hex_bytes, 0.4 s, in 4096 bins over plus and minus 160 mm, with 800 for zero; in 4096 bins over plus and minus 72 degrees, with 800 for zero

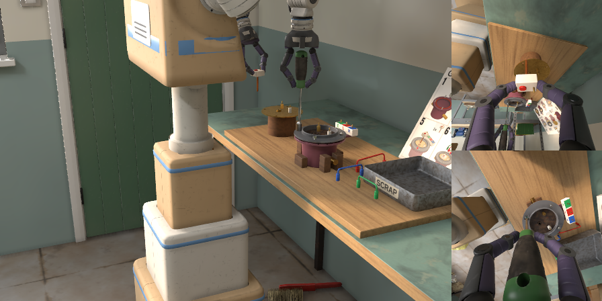R 204 344 1510, 0 100 -1, 100 0 -9, 20, tips 0 -19 145, 0 18 146. L 100 372 1842, 29 88 -38, 80 0 60, 31, tips 0 24 146, 0 -23 146. Base. Camera 591, 0 34 94, 100 1 0

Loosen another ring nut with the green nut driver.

7FA8057FF803804470F49800800800800800800800800800800800800E00800800800800800800800800800
